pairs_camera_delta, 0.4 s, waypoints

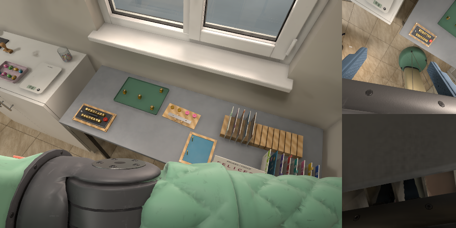R 535 314 955, 37 -59 72, -93 -31 22, 15. L -698 -378 693, 4 52 85, 100 4 -7, 110. Base. Camera 1783, -4 -52 -85

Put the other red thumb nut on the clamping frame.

R: position x=-1 y=+3 z=+1 | L: rotation rx=+0.0 ry=+0.1 rz=+0.0 | base forward=+0 left=+0 turn_left=+0.0
